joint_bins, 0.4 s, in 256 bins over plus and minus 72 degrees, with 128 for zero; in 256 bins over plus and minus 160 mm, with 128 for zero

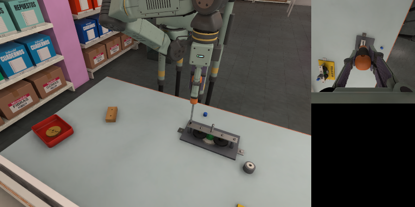R joints 20 122 -70 100 -55 101 161, 552 275 208, 0 -1 -100, -95 -31 0, 30. Torso joints 597. Base. Camera 1002 440 520, -64 -45 -63, -57 82 0

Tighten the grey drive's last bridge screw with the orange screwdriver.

125 124 132 126 125 133 109 0 128 128 128 128
